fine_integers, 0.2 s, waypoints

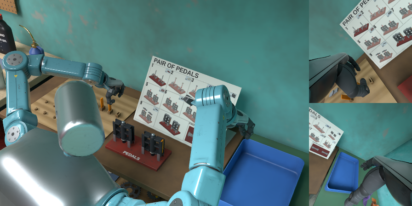R 422 -340 361, 0 0 -100, 97 -26 0, 96, tips 15 -12 123, 21 106 124, 4 106 125. L 554 271 126, 4 0 -100, -99 -16 -4, 16, tips 17 -25 107, 17 -68 107, 7 -43 74. Base. Camera -293 -671 1067, 61 52 -60, 66 -75 1
42180,-34023,36105,-24896,-19136,-36,9600,1503,-1205,12306,2122,10565,12425,404,10633,12533,55354,27077,12646,-23680,20206,-407,1580,1704,-2498,10658,1728,-6826,10739,653,-4331,7445,0,0,0

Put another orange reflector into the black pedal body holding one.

42187,-34010,36098,-24907,-19138,-15,9600,1500,-1198,12309,2123,10560,12426,403,10630,12534,56327,32565,12033,-23765,20115,-384,1576,1710,-2454,10656,1724,-6833,10782,656,-4335,7372,0,-4,0
